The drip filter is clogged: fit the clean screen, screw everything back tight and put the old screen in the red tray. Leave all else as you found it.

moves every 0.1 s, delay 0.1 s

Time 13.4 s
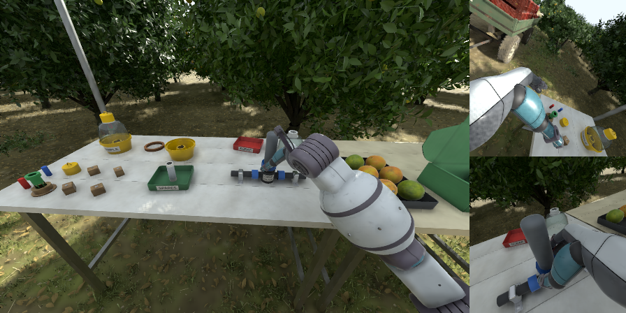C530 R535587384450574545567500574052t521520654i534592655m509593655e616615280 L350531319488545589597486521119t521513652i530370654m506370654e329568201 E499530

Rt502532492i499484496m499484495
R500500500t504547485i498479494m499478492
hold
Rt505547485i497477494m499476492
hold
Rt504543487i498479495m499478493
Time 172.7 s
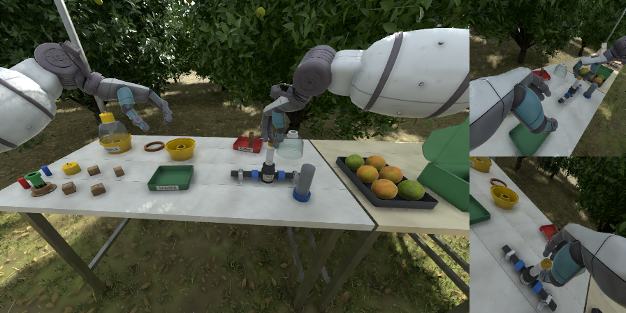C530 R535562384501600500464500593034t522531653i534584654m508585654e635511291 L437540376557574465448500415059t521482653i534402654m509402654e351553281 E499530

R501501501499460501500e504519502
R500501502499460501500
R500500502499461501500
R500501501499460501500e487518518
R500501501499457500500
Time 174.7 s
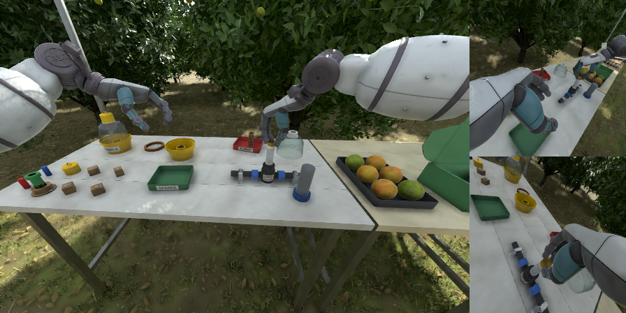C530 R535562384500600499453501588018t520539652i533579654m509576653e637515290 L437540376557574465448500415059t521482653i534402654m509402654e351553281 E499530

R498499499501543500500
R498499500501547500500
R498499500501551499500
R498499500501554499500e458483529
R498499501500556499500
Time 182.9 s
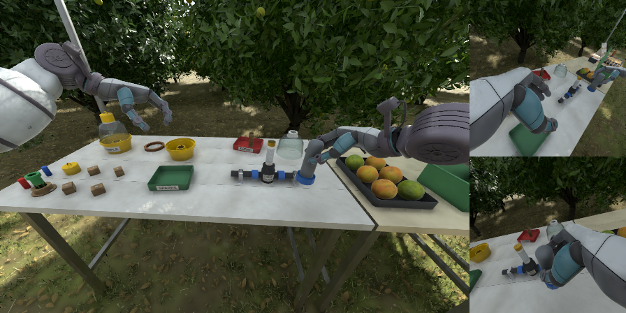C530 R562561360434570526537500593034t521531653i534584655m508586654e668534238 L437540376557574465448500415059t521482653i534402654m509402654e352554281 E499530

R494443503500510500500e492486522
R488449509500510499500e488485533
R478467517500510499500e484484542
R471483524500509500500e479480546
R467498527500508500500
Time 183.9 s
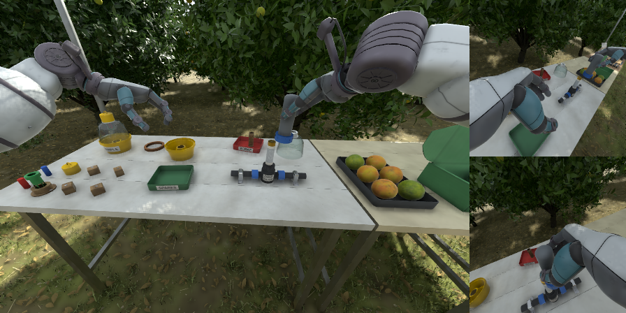C530 R542535377445571544563500578034t521531653i534584654m508586654e651519273 L437540376557574465448500415059t521482653i534402654m509402654e352554281 E499530

R488502510
R496500503
R501499499500501500500
hold
hold
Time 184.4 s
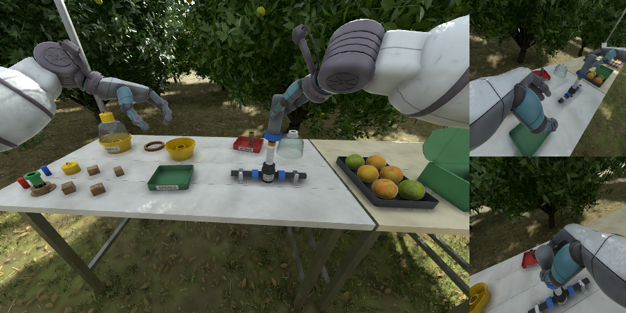C530 R536536382447571547566500575034t521531653i534584654m508586654e645516281 L437540376557574465448500415059t521482653i534402654m509402654e351553281 E499530

hold
hold
hold
R498504503498500499500
R497510506496500497500
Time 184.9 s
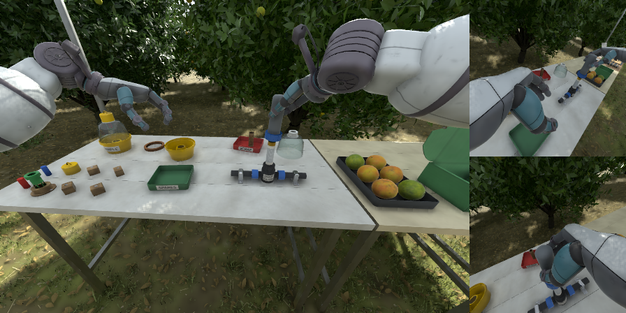C530 R536536382447571547566500575034t521531653i534584654m508586654e645516281 L437540376557574465448500415059t521482653i534402654m509402654e352554281 E499530

R497516505
R499519502
R501523500
R501528500e503510500
R500535500e503511500
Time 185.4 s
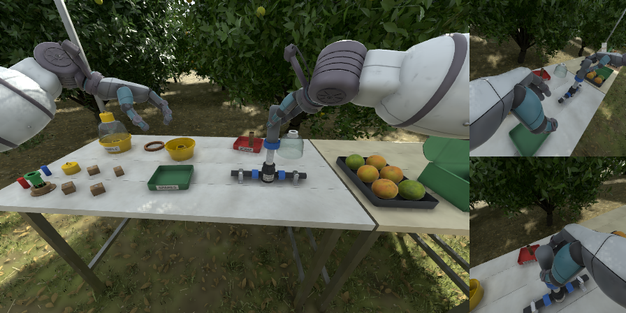C530 R535546384449574544566501575034t521531653i534584654m508586654e644519283 L437540376557574465448500415059t521482653i534402654m509402654e352554281 E499530

R499539500e504514500
R500536500
R500527500
R500518500
R500513499
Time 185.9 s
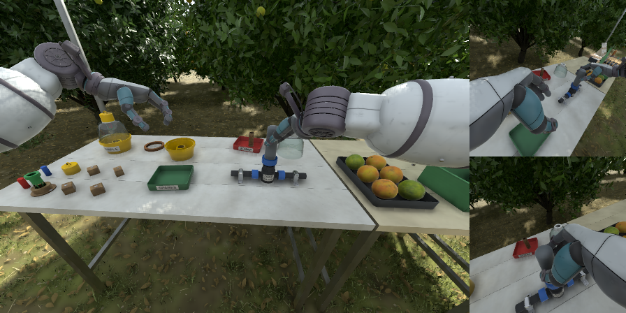C530 R535563384449574544566501575034t521531653i534584654m508586654e645526284 L437540376557574465448500415059t521482653i534402654m509402654e352554281 E499530

R500509499
R500508500
R500506501
hold
hold
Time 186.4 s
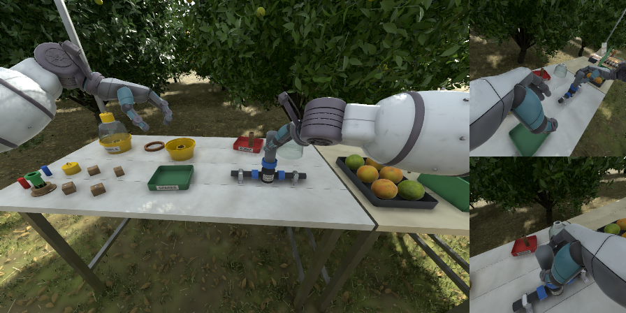C530 R535567384449574544566501575034t522531653i534584654m508586654e645528284 L437540376557574465448500415059t521482653i534402654m509402654e352554281 E499530

Rt501513497i498493498m500494498
Rt500499500i500499500m500499500
Ri500501500m500501500
hold
Rt500501500i500501500m500502500
Rt500500499i500501500
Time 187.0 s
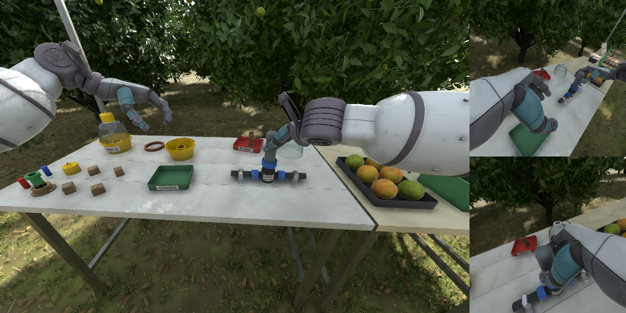C530 R535567384449574544566501575038t522528653i534586655m508587654e645528284 L437540376557574465448500415059t521482653i534402654m509402654e352554281 E499530

Rt500496500i500506500m500505500
Rt500491500i500509500m500508500
Ri500509500m500508500
Rt500495500m501504500
Ri499502500
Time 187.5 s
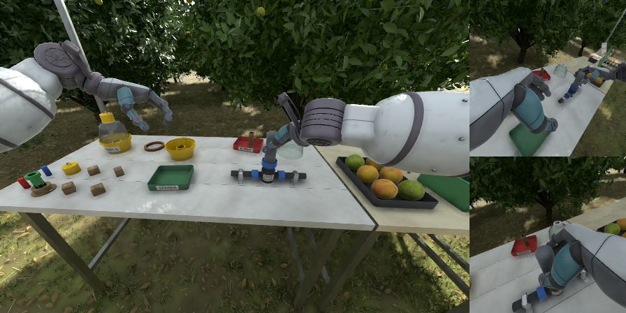C530 R535567384449574544566501575054t521521653i534594655m508595654e645528284 L437540376557574465448500415059t521482653i534402654m509402654e352554281 E499530

hold
R500502501499491500500t500498500i500502500m500503500e507498491
R501505502499476500500t500494500i500506500m500506500
R503506503500467500500e521504473
R505506503500467500500e516500478
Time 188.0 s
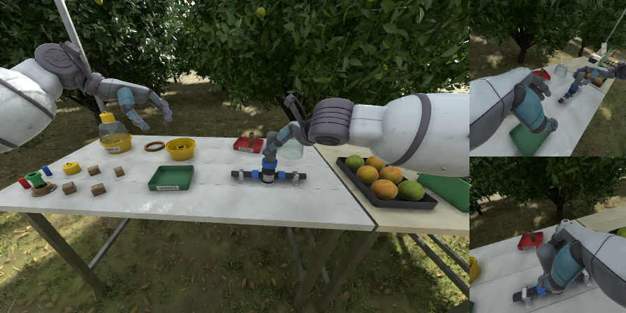C530 R535569384441575532549501587064t521516653i534600655m509600654e648529281 L437541376558574465448500415059t521482653i534402654m509402654e352554281 E499530

R503504504500470500500e509497487
R501502504500473501500e504497494
R500505503500476501500e501501500
R501504504501477501500
R501504504501477501500e496520509
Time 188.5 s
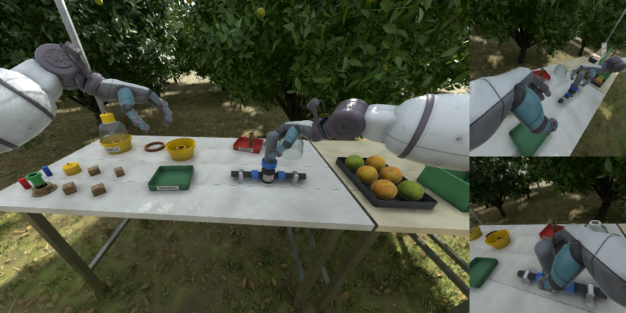C530 R535571384433575500502501600068t521514653i534602655m509602654e652528275 L437540376557574465448500415059t521482653i534402654m509402654e352553281 E499530

R500503505500476500500e493531514
R500505503499474500500
R499505504500472501500
R498506504500467501500
R497507504500463500500
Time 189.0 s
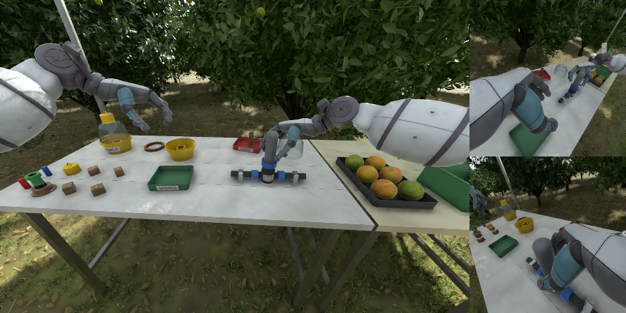C530 R535574385440574471457501590068t521514653i534602655m509602654e647541283 L437540376557574465448500415059t521482653i534402654m509402654e351554281 E499530

R496507504500461500500e454514547
R495508504500462500500e448509548
R495508503500462500500e443504546
R496509503500463499500e438501544
R496510502500464498500e435498541
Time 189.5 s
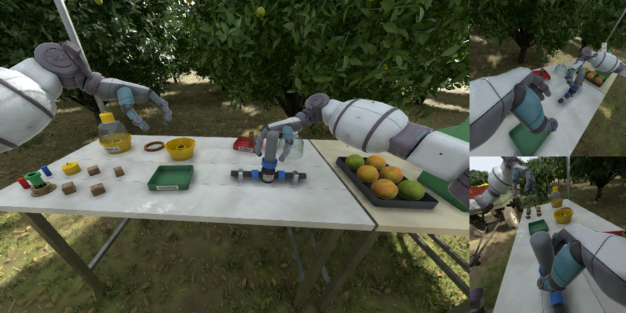C530 R535577385470574440410499543068t521514653i534602655m509602654e624548305 L437540376557574465448500415059t521482653i534402654m509402654e352554281 E499530

R495512501499465498500e432498537
R495515501499466498500e432494531
R496514501500471498500t500505500i500498500m500498500e441493524
R498508500500483498500t500508500i500494500m500495500
R500502500t500511500i500491500m500491500
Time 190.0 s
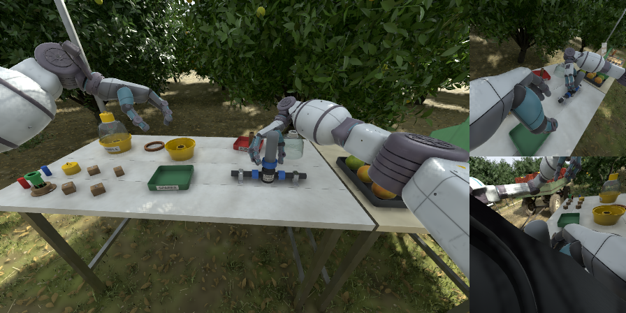C530 R534584385506574433401498489065t521516653i534601655m509601654e593547322 L437540376557574465448500415059t521482653i534402654m509402654e352554281 E499530

Rt500510500i500489500m500490500
Rt500502500i500499500m500501500
Rt501510498i499497499m500498499
Rt502521495i499492498m499492497
Rt503527494i499488498m499489497
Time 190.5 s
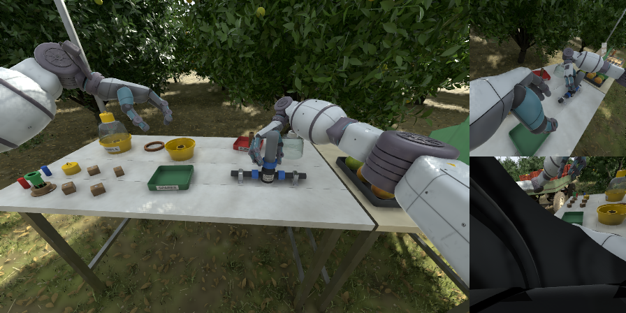C530 R535584385508574433401499487052t521523653i533594654m509595654e589547324 L437540376557574465448500415059t521482653i534402654m509402654e352554281 E499530

hold
Rt503528494i499484498m500486498
hold
Rm500487497
hold
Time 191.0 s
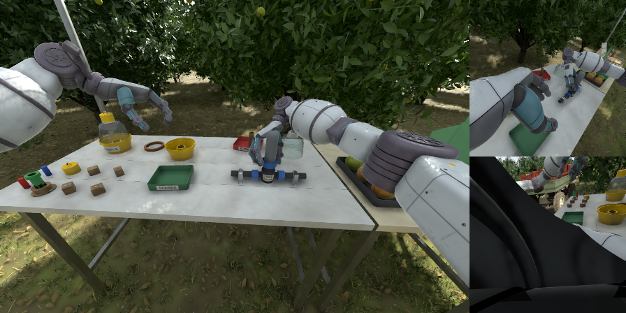C530 R535584385508574434401499487049t521524653i534593655m509593654e589547324 L437540376557574465448500415059t521482653i534402654m509402654e352554281 E499530

R501500500500505500500
R503501500500520500500
R505501499500534500500e568506471
R507501498500541500500e580505460
R506501497501542501500e579504454
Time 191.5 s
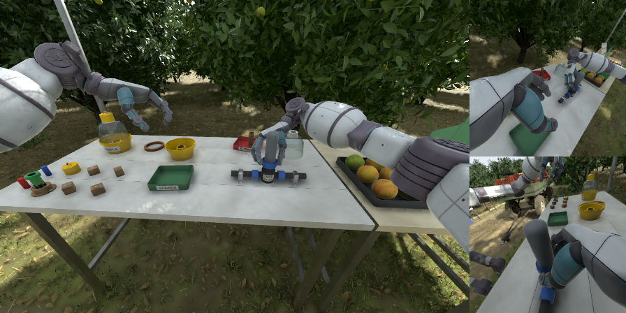C530 R535584385488574434402501519049t521523653i534592655m509593654e603548318 L437540376558574465448500415059t521482653i534402654m509402654e352554281 E499530

R506501496501542501500e574503449
R505501495500542501500e567498446
R504501495500543501500e560492445
R504501494501541501500e549487451
R502501494501535501500e536484460
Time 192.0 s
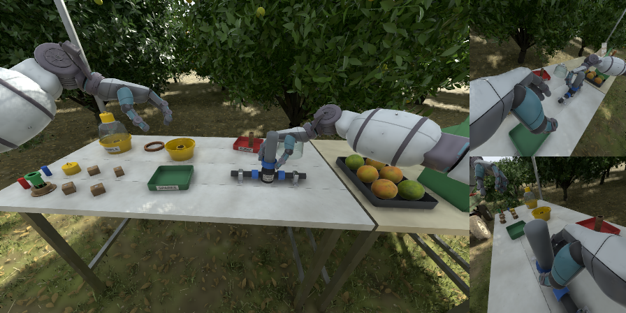C530 R535584385447575460440501580049t521523653i534592655m509593654e638547293 L437540376558574465448500415059t521482653i534402654m509402654e351554281 E499530

R501501495501530501500e526481468
R501502495501527501500e518478476
R500501496501524501500
R500501496500522500500
R499501496500521500500e506491490
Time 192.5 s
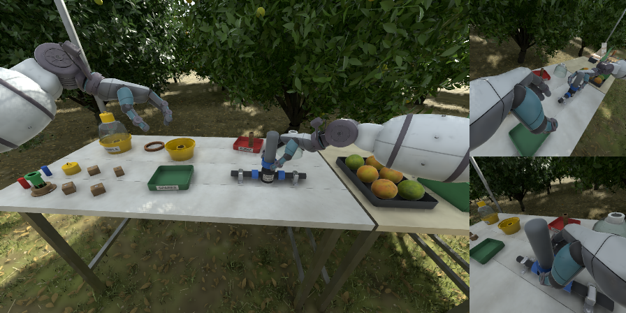C530 R536584384434574491486500599049t521524653i534593655m509593654e651537278 L437540376557574465448500415059t521482653i534402654m509402654e352554281 E499530

R499501496500520500500e505505493
R498501496500522500500e504518496
R498501496500525500500e501526500
R498501496501527500500e498525504
R497501495501531500500
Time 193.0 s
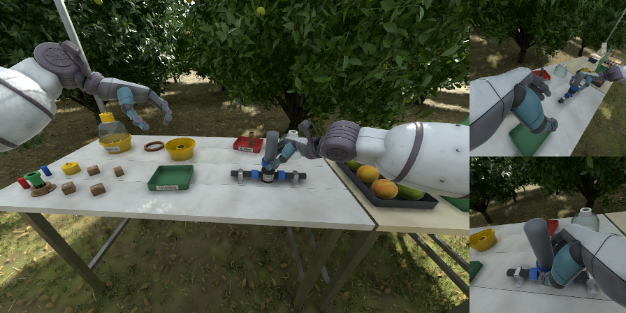C530 R536584383435575517526501597049t521524653i534593655m509594654e653540275 L437540376557574465448500415059t521482653i534402654m509402654e352554281 E499530

R496501495501537500500
R495500496501541500500e471506539
R495500496500542500500e458505549
R494500497500542500500e449503554
R494500497500541500500e444504553
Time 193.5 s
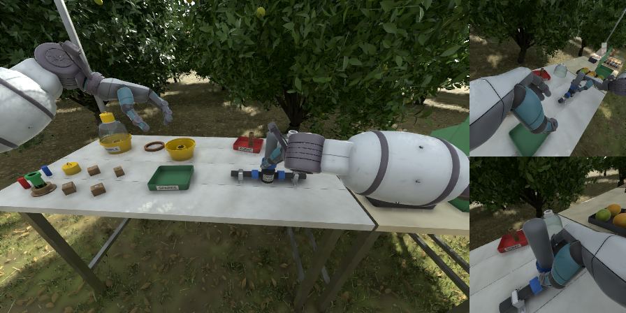C530 R535585383459574553580501560049t521524653i534593655m509594654e642547289 L437540376557574465448500415059t521482653i534402654m509402654e352554281 E499530

R495499498500529499500
hold
R500499500500503499500
hold
Rt504525494i498487497m500489497
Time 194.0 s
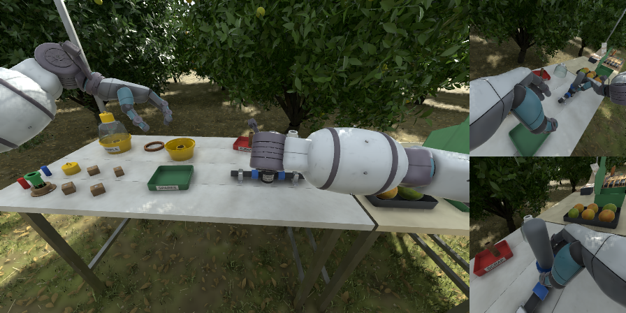C530 R534585383479574564595500531049t521524653i534593655m509594654e626548304 L437540376557574465448500415059t521482653i534402654m509402654e351554281 E499530

R499500500500502500500t502510498i499495499m500495499
R499500500500504500500t500499500i501500500m500500501
R500500500500502500500i500501500m500501500
R500500500500497500500
R502500501500484499500t501500500i500501500m500501499
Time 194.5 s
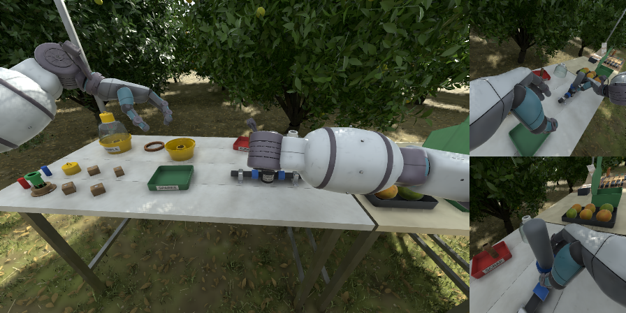C530 R535585383481574564596500529053t520522653i535595655m509595654e624549305 L437540376557574465448500415059t521482653i534402654m509402654e352554281 E499530

R504500502500470499500t500498500i500502500m500502500e544494463
R506500502500461500500t500493500i500506500m500505500e555494449
R506500502500458501500t500492500m500508500e553494445
R505500503500457501500t501495500m500505500e545495448
R504500504500458501500i499501500m500501501e534494457
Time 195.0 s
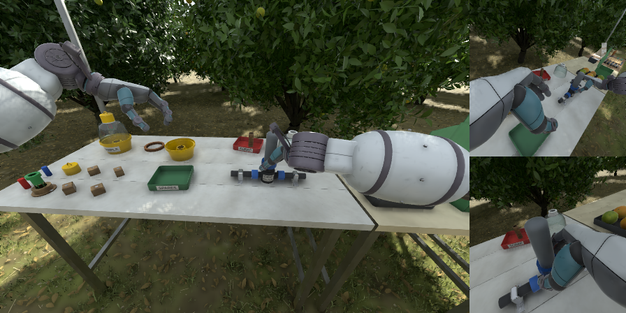C530 R535585383450575543565500576066t520515653i534601655m509603654e643546288 L437540376557574465448500415059t521482653i534402654m509402654e351554281 E499530

R504499504500463501500m500498501e522493470
R503499504501469501500e513488482
R502499504501473501500m500499500e505486492
R502499504500475501500
R502498504500477501500
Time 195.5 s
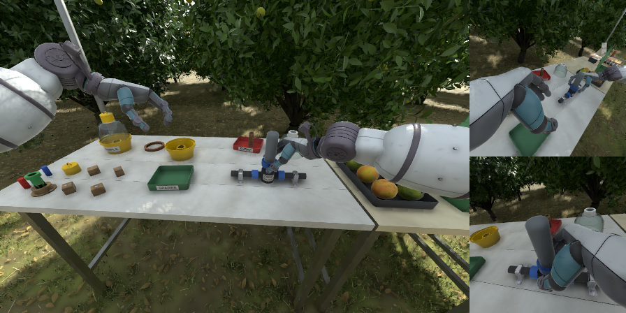C530 R535585384434575508511500599067t521515653i533601655m509602655e653542275 L437540376557574465448500415059t521482653i534402654m509402654e352554281 E499530

R501501504500478501500
R500500504500478501500e492517512
R500500504499476500500e488532516
R499500504499473500500e481539523
R499499505500470500500
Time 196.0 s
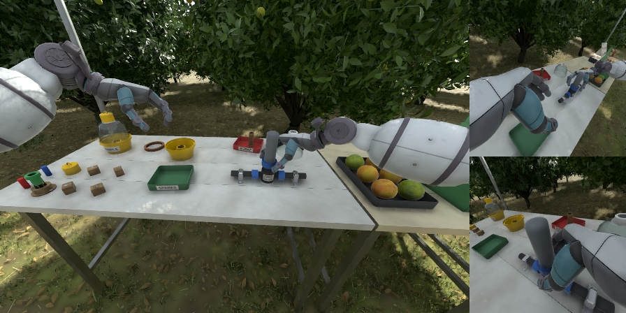C530 R536585384437575480470501595067t521515653i533601655m509601655e650546279 L437540376557574465448500415059t521482653i534402654m509402654e352554281 E499530

R498501504500465501500
R496499505500461500500
R495500505500459500500
R494500505499459499500e438499552
R494501503499458499500e431492551
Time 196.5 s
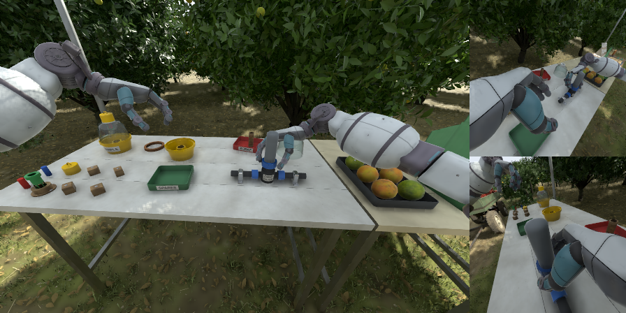C530 R535585385461574446418499558067t521515653i533601655m509601655e631558299 L437540376557574465448500415059t521482653i534402654m509402654e352554281 E499530

R494499502500458498500t500502500i500498500m500498500e426483549
R494499502500458498500t500505500i500495500m500494500e420480544
R494499502500460498500t500509500i500492500m500491500e420481537
R495499501500472498500t500511500i500490500m500490500e442485524
R498499500500486497500t500504500i500494500m500495500e471489511
